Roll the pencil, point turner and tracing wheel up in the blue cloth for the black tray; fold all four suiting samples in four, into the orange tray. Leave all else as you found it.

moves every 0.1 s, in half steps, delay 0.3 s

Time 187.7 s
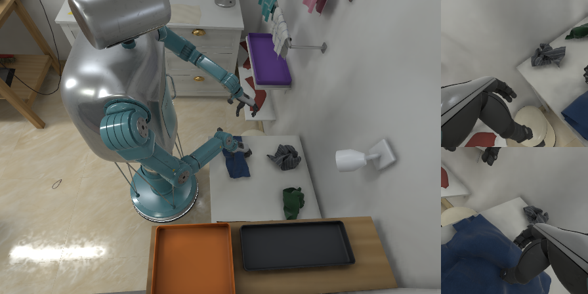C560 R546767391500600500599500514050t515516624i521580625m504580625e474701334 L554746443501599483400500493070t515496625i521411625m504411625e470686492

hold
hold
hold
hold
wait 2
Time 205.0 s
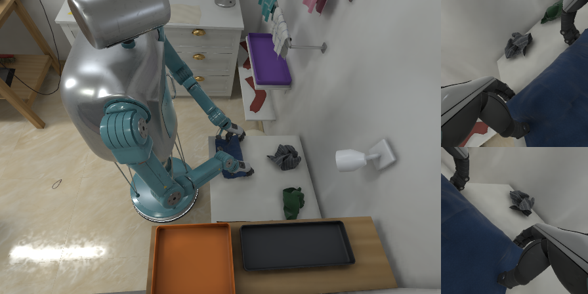C560 R546768365500600500599500514057t515510625i521583626m504580625e469701314 L540768415500600500401500487049t515486624i521422625m504421625e468699464

Rt500503500 Lt501491499i500506499m500504499
Rt500501500 Lt500493499i500505500m500504500
Rt501506499i500495499m500498500
Rt501510498i500493498m500496499 Lt500495500i500504500m500503500
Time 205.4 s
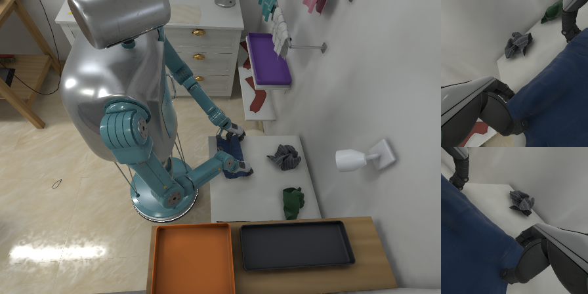C560 R546768365500600500599500514046t515515625i521576626m504576625e469701314 L540768415500600500401500487037t516477623i521427624m504424624e468699464

Rt501510498i500493498m500496499 Lt500497500m500503500
Rt500507499i500496499m500497499 Lt500499500
Rt500502500i500499500m500498500 Lt500501500
R503500501t500499501i500500501 Li500500501
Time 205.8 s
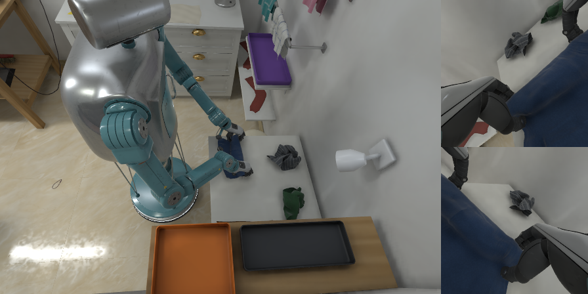C560 R546768365500600500599500514034t515522623i521570624m504573625e469701314 L540768415500600500401500487029t516473623i521431625m504427624e468699464

Lt500502501i500499501
R503502501
Rm500499500 Lm500501501
R502502499
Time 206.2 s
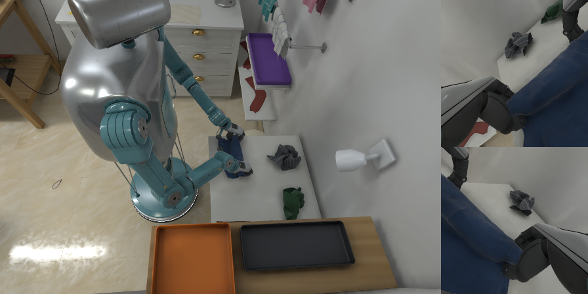C560 R547768365500600500599500514032t515523624i521569625m504571624e469701314 L540768415500600500401500487029t516474623i521432625m504428624e468699464

Rt500499500
Lm500501500
Rm500500501
hold
Rt500503500i500498500m500498500 Lt500497500i500503500m500502500
Rt500508499i500495499m500497499 Lt500493499i500505499m500503499
Rt500509499i500495499m500497499 Lt500492499i500506499m500503499
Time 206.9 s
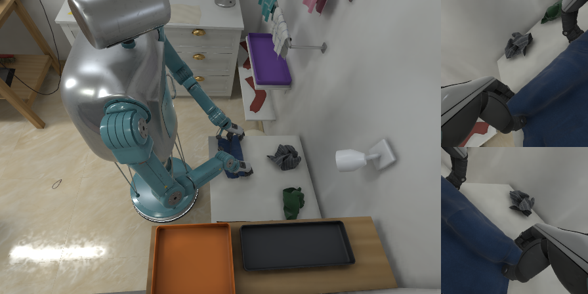C560 R547768365500600500599500514033t515522624i521569625m504570625e469701315 L540768415500600500401500487029t516474624i521431625m504430625e468699464

Rm500497500 Lt500493498i500505498m500503499
Rt500505499i500497500m500497500 Lt500495499i500504499m500503500
Rt500504499i500497500m500497500 Lt500496499
Ri500497500
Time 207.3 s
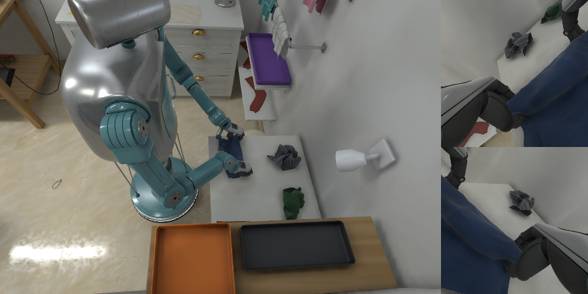C560 R547768365500600500599500514022t515529623i521564624m504567624e469701315 L540768415500600500401500487018t516468623i521436624m504433624e468699464

Rt500503500i500497500m500498500 Li500503500m500502500
Rm500498500 Lt500497500
Rt500503500i500497500m500498500
Rt500503500m500497500 Lt500496499i500503499m500502499
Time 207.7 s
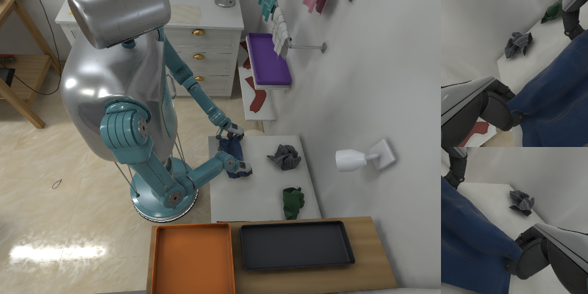C560 R547768365500600500599500514016t515532622i521562624m504564624e469701315 L540768415500600500401500487014t515466623i521438624m504435625e468699464

Rt500503499i500497499 Li500504499
Rt500503499i500497499m500497499
Rt500503499i500497499
Rm500498500
